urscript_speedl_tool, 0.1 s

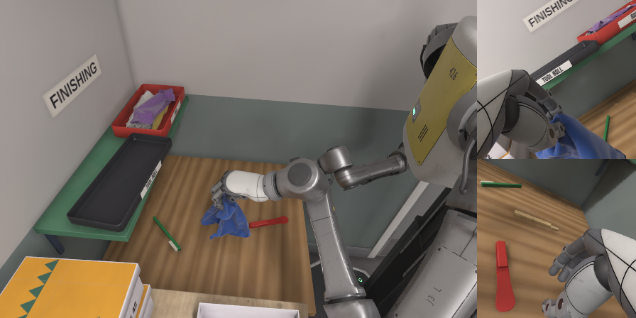R 229 782 693, -11 99 -8, -90 -6 42, 34, tips 14 25 134, 25 76 136, 6 76 135, -11 77 132. L -8 553 463, -34 93 16, 91 37 -17, 0, tips 19 -50 131, 24 -64 136, 6 -61 135, -12 -57 131. Base. Camera 885, 3 66 75, 100 -4 0

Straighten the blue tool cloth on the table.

speedl(in_tool([0.000, 0.000, 0.000, 0.00, 0.00, 0.00]), a=5) # right
rq_move(171) # right
set_thumb([0.000, 0.000, 0.000]) # right
set_index([0.000, 0.000, 0.000]) # right
set_middle([0.000, 0.000, 0.000]) # right
set_ring([0.000, 0.000, 0.000]) # right
speedl(in_tool([0.000, 0.000, 0.000, 0.00, 0.00, 0.00]), a=5) # left
rq_move(255) # left
set_thumb([0.000, 0.000, 0.000]) # left
set_index([0.000, 0.000, 0.000]) # left
set_middle([0.000, 0.000, 0.000]) # left
set_ring([0.000, 0.000, 0.000]) # left
set_base([0.000, 0.000, 0.00])
